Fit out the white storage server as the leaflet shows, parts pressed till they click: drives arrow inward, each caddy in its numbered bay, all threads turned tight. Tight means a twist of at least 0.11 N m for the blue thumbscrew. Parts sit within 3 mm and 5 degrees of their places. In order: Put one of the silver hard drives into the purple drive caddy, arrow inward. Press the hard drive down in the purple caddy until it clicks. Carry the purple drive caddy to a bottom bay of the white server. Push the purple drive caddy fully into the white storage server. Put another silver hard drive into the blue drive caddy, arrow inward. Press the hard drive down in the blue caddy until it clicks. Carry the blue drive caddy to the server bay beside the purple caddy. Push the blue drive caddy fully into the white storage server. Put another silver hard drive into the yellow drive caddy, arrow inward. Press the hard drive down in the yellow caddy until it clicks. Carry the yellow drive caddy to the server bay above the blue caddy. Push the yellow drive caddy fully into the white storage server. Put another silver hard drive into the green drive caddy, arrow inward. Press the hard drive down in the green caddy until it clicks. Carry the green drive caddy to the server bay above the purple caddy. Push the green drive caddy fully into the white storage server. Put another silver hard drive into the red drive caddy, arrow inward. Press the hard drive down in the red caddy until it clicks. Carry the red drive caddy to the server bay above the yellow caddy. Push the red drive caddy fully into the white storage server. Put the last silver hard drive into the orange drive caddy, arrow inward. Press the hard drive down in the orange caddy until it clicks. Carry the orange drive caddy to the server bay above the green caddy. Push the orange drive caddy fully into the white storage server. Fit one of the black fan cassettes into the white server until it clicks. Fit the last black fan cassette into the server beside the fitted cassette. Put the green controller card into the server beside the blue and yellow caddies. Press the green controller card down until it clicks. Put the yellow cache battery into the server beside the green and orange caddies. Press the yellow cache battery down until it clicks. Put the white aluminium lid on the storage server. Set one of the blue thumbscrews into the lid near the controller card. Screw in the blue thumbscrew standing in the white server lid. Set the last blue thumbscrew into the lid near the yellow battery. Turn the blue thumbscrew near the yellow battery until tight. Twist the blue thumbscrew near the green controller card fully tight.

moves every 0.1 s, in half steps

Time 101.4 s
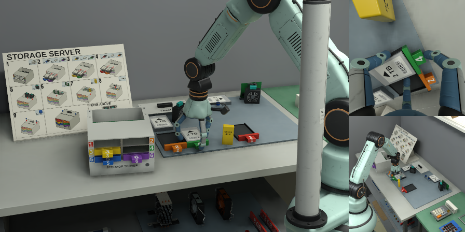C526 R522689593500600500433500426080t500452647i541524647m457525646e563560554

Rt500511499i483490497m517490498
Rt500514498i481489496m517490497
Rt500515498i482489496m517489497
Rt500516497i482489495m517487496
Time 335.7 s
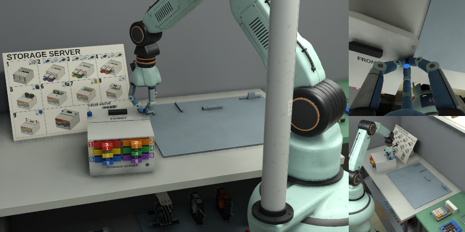C526 R480661588499600500599501489010t500487646i511506646m488507646e536548543

R502500500500568498500
hold
R500500498500504500500
hold
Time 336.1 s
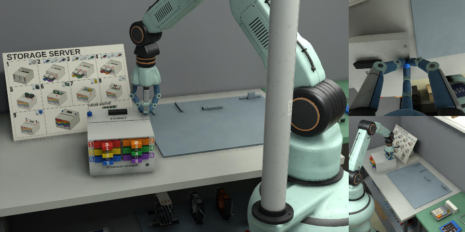C526 R480661588500600500591500460010t500487646i511506646m488507646e536548543

hold
R500500500500506500500t500510495i487495493m512490492
R500500500500502500500t500504499i495498498m504496498
R500500498500458500500t500499500i501501500m499500500
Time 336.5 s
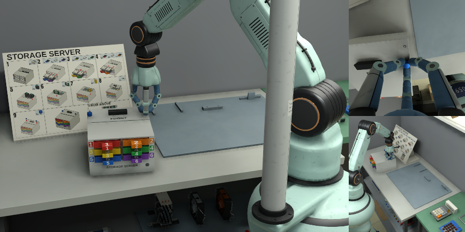C526 R480661589500600500591500458011t500487647i511506646m488507647e536548543

R500500498500410500500t500497500i503502500m497501500
R500502498500386500500t500496500i504502500m497502500
R500502500500382500500
R500500500500384500500t500497500i502501500m498502500
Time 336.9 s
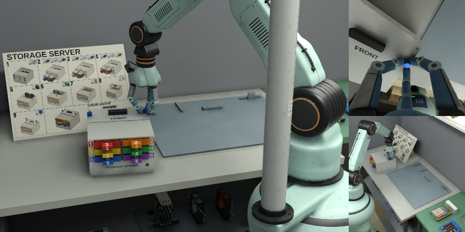C526 R480661588500600500595500533018t500483647i514509646m485508647e536548543

R500500500500380502500m498502500
R500500500500382502500t500498500m499501500
R500500500500384500500
R500500500500382500500
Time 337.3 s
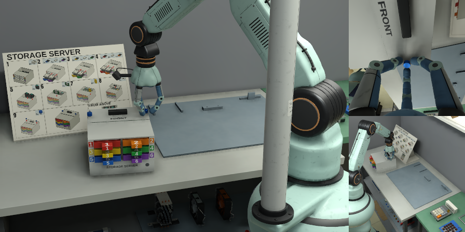C526 R480661588500600500533500594021t500481647i515509646m483510647e536548543

R500500500500384502500i501500500
R500500500500384502500
R500500500500382500500
R500500500500380500500
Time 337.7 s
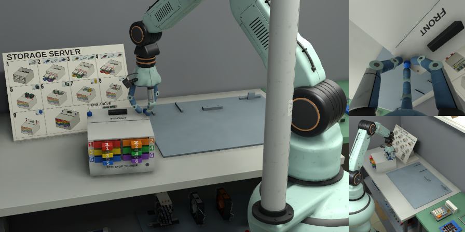C526 R480661588500600500448500585022t500481647i516509646m483510647e536548543

R500500500500384502500
R498502500500382502500
R496502501500384500500m503503500
R494500501500380500500m505508500
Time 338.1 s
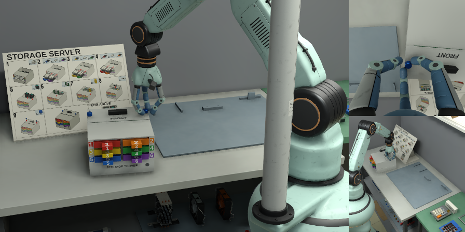C526 R480661588500600500401500514022t500481647i516509646m482505646e536548543

R498502500500380502500m503506500
R502500500500382502500
R502500500500384500500
R500500500500382500500m499500500
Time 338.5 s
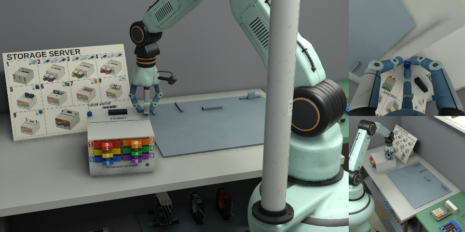C526 R480661588500600500420500440021t500481647i516509646m485511646e536548543

R498500500500382502500m499499500
R500500500500384502500
R500500500502384501500
R492500500502380501500t500502499
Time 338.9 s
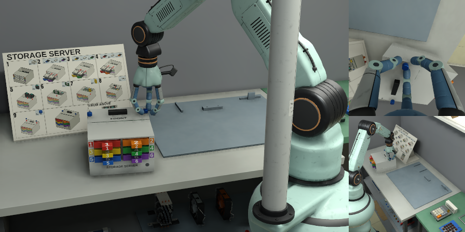C526 R482661588501600499496499400024t500479647i516509646m482510646e536548543

R484500500500388502500t500503499m503500500
R479502499500430502500t500504498
R480502493500472502500t500504498
Rt500501500
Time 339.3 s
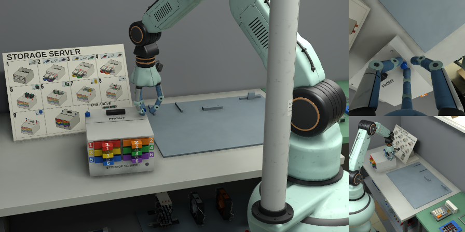C526 R480661588501600500557500418021t500481646i516509646m484509646e536548543

hold
Rt500499500i496498500m503498500
R500500498500494500500t500499500
R500500498500492500500m504497500
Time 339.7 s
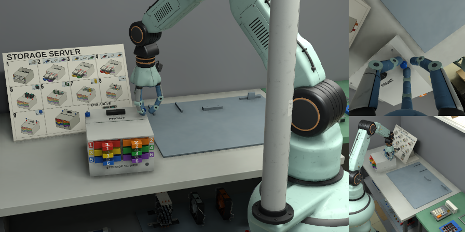C526 R480661588500600500557500418020t500480646i515508646m485509646e536548543

R500500500500504500500i496498500m504498500
R500500502500524500500i496498500m504498500
R500502500500562500500i496498500m502499500
R500502500500596500500i496498500m500499500
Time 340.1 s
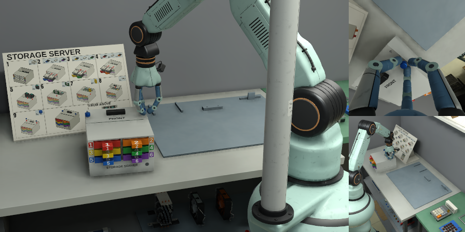C526 R480661588500600500540500409014t500480647i510506646m489508647e536548543

R500502502500612500500i496498500m499499500
R500502502500614500500i496498500
R499502502500614500500m499496500
R499502504500614500500t500506498i494497496m505491496
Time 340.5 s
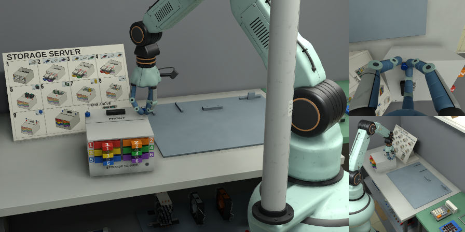C526 R480661588500600500469500405012t500480647i506504647m491512647e536548542

R499502504500614498500t500511495i488493491m511486492
R499502506500612498500t500514494i484491488m515482489
R502500508500612500500i485492489
R504498509500614500500
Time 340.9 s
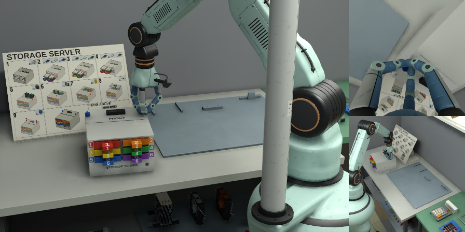C526 R479661587500600500404500471003t500489643i505500644m501513643e535548542

R504498509500614500500t500506497i484494490
R504496509500614500500
R506496509500614500500t500507497
R508498508500616500500i483496490
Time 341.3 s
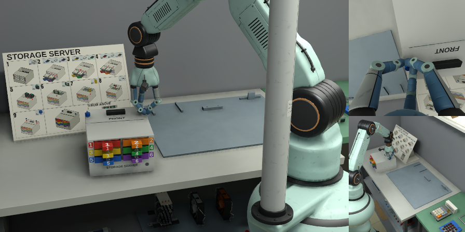C526 R479661587500600500415500552007t500488644i506497644m509512639e535548542

R508500508500618500500m498484497
R508502508500616498500t500509496i482497490m497485498
R510502508500616498500t500507497i484499492m494487501
R512502507500614498500t500500502i497506502m485493509
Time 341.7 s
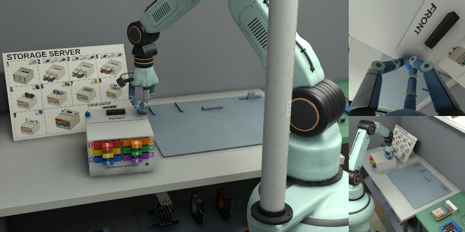C526 R478661588500600500483500599009t500487645i508495645m511510637e535548542

R514502505500616498500t500500502m484494509
R515502503500614498500i496507502
R514506499498614499500t500504500
R512508497498614499500t500503498i488505497m487494504
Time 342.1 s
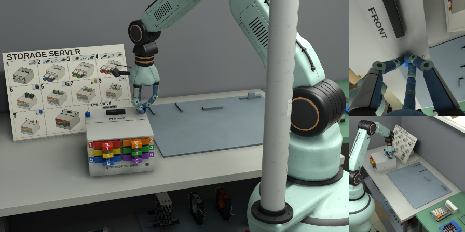C526 R479660589499600500564500577013t500484648i514494648m509508640e536548543

R509508496498614499500t500509495i480502492m494491501
R509508496498608499500t500515491i475499487m501488496
R509506496500568498500t500517491i475499487m503488495
R509506496500526498500i475501488m503489496
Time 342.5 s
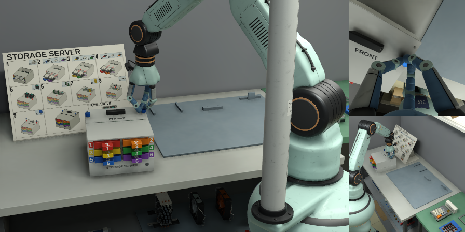C526 R479660589499600500598501519012t500484647i512491646m509506639e536548543

Rt500516492i476502489m501490498
Rm501491499
Rt500512495i483498492m502495499
R509506496497504497500t500504498i494500498m500498499
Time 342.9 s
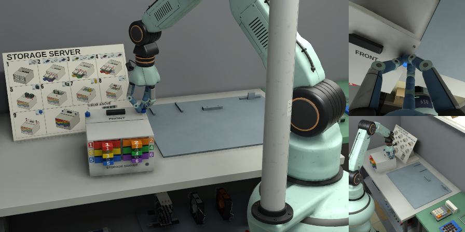C526 R479660589499600501599501514013t500484647i512490646m511505638e536548543

R507506496498502499500t500499500i501501500m498501500
R507504496500462498500t500497499i502503500m496503500
R507504496500414500500t500496499i503505500m494504501
R503504497500392500500t500494499i507516500m481508506
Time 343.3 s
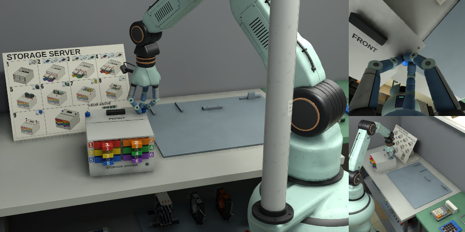C526 R480661589499600500586501551019t500480646i518491646m509507637e536548543

R502502500500388500500i506517500m474510509
R501502498500386500500t500499500i501521499m469505509
R500500500500388500500t500505500i499515499m481500505
R500500500500388500500t500501500i497509500m495496502
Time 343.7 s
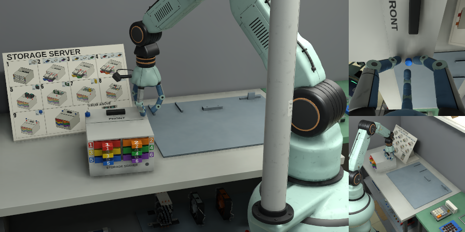C526 R480661588500600500519500598030t500479646i520513645m479512646e536548543

R500502500500396500500t500505498i491496498m510492497
R500500500500434500500t500502500i500497501m504498500
R500500500500476500500i503498502
Rt500502500i499496499m503499499
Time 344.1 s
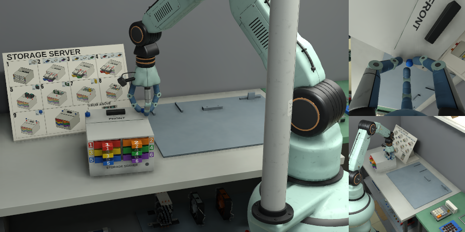C526 R480661588500600500479500598024t500481646i519512646m484509646e536548543

Rt500507496i490493494m510494494
Rt500507496i489492494m511494494
R500500500500496500500t500507496i487492493m510494494
R502500500500492500500t500505498i487492493m507496496
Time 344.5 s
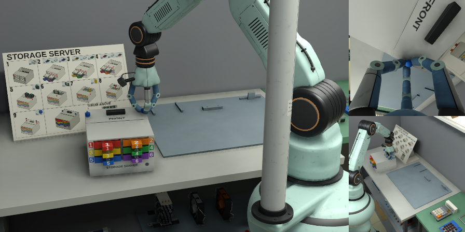C526 R480661589500600500478500597011t500488642i516510645m492504642e536548543

R503498497500504500500t500505498i486491493m509496495
R503498497500522500500
R501498498500548500500
R501498498500570500500i485491492
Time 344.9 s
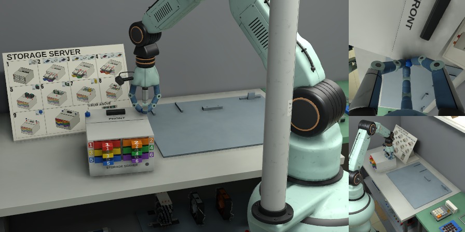C526 R480661588500600500501500600009t500489642i517509645m492503642e536548543

R502500500500578500500i485492492
R502500500500572500500m508497496
R502498500500548500500t500505498i484494492
hold
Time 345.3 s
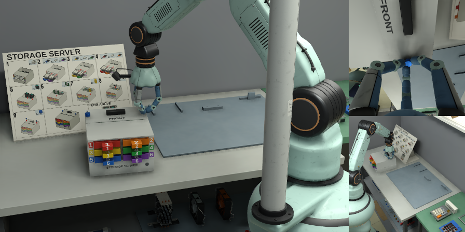C526 R480661588500600500542500591009t500488643i517508645m493502642e536548543

hold
hold
R502500501500530500500i484495492
R504500501500554500500
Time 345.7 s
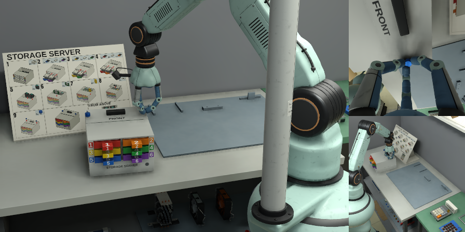C526 R480661588500600500554500584009t500488643i517508645m493502642e536548543

R504500501500540498500
R503500503500518498500t500506497
R503500503500504500500i485495493m506499497
hold
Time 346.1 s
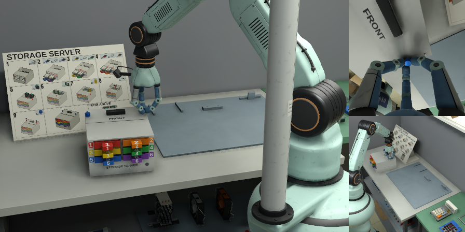C526 R480661588500600500564500577009t500487643i515509644m493502642e536548543

hold
R502500501500530500500
R502500501500554500500t500508496i487494493
R503500503500542500500
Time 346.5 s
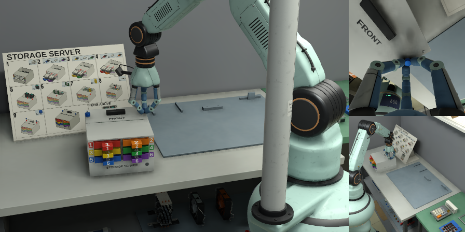C526 R480661588500600500580500560009t500487643i515509644m493502642e536548543

hold
hold
Ri488494494
R505500503500506500500
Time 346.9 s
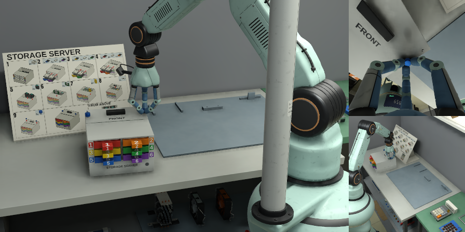C526 R479661588500600500582500558009t500487643i515509644m493502642e536548543

R505500503500530498500
R505500505500552498500
R503500505500538500500i490493494m505499497
R503500505500516500500
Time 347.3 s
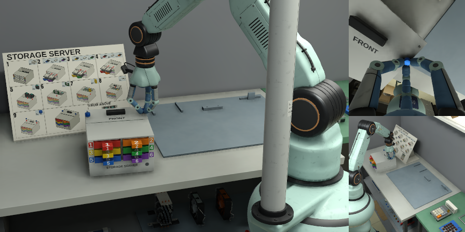C526 R480661588500600500593500536008t500486644i513509644m494502642e536548543

Ri492493495
hold
R503500505502506500500
R503500505502530500500t500510495m504499498
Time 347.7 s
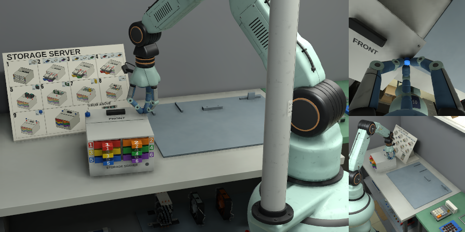C526 R480661588500600500594500533008t500486644i514508644m494502641e536548542

R503502505500550500500
R504502507500538500500
hold
Ri493493495m503498498
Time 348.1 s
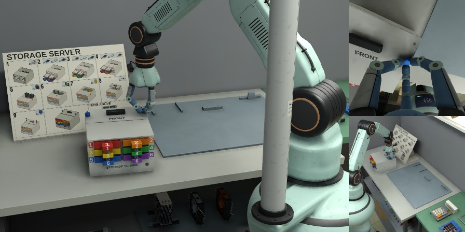C526 R479661587500600500600500510009t500485644i514508644m494501642e536548542

hold
R506500507500508500500
R506500507500532500500
R506502509500552498500
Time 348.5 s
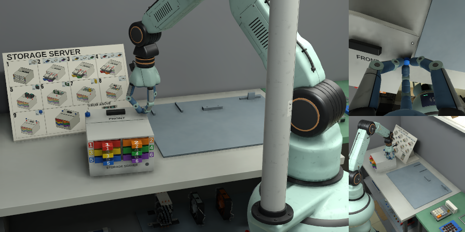C526 R479661587499600500600501500009t500485644i514507644m493501642e536548542

R506502509500538498500t500512494i494493497m503499499
hold
hold
hold
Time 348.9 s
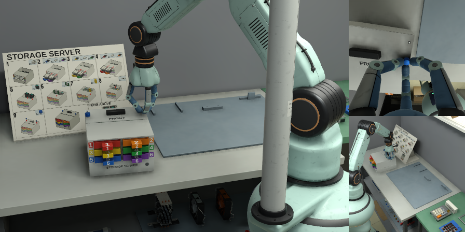C526 R479661587500600500599500484009t500485644i513507645m493501642e536548542

R508502508500532500500
R508502508500556500500
R509502510501542498500
R511502510501518498500t500509496i489495493m508499495
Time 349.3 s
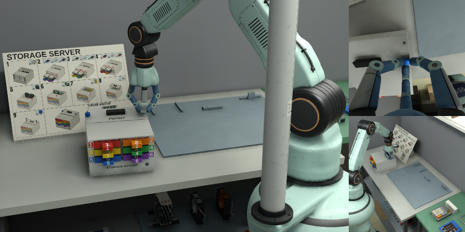C526 R479661587500600500591500459009t500484644i513507644m492501642e536548542

hold
R510502508
Rt500508497i494496496m506499497
R510502508500508500500t500503499i499498500m502500499
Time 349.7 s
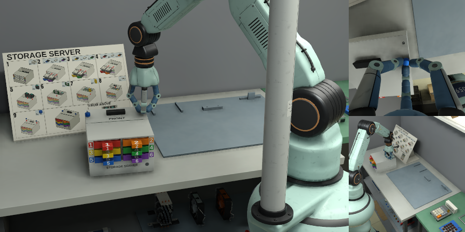C526 R479661587500600500591500458009t500483645i510508643m492501642e536548542

R510502508500506500500t500501500i502499501m501500500
R508502508500468498500t500501499m501500500
R507502504500424498500
R505502503500404500500i500500501
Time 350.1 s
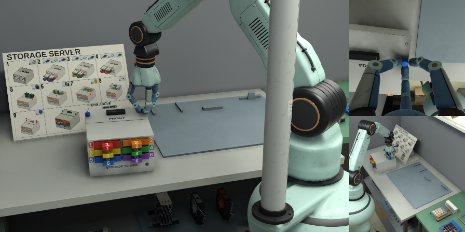C526 R480661588500600500600500491014t500480646i512507644m489501643e536548543

R502500501500398500500
R502500500500400500500t500505498i499500500m504499498
R502500500500400502500t500506498
R502500501500400502500m503499498
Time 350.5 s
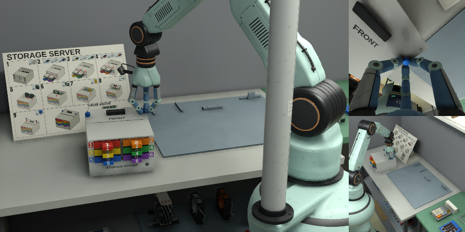C526 R480661588500600500584500554011t500482645i512508645m492501642e536548543

R500500502500400500500t500505499m503500499
R500500500500402500500t500504499i499497499
R498500499500400500500i500495499m501500500
R498500499500402500500i500494498
